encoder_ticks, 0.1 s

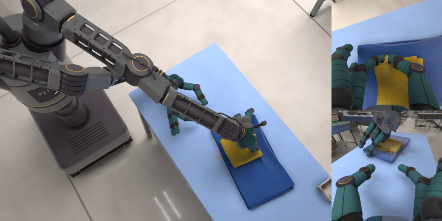R joints -37 113 32 64 21 -75 40, 619 589 867, 89 33 -31, 35 -94 0, 81, tips 0 -56 232, 37 164 206, 0 53 235, -37 164 206. L joints 22 98 -97 13 54 52 143, 882 755 821, 12 51 -85, 95 -30 -4, 0, tips 0 17 230, 37 -125 232, 0 -11 231, -37 -125 232. Torso joints 235. Camera 1093 176 2396, -34 17 -93, 54 84 -5
1623,3331,2410,2778,2284,1192,2506,81,0,-56,232,37,164,206,0,53,235,-37,164,206,2302,3159,946,2201,2659,2639,3671,0,0,17,230,37,-125,232,0,-11,231,-37,-125,232,235

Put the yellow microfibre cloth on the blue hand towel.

1623,3331,2410,2780,2283,1191,2507,81,0,-56,232,37,164,207,0,53,235,-37,164,206,2231,3126,1120,2339,2519,2577,3628,0,0,-3,220,37,-125,232,0,18,215,-37,-125,231,236
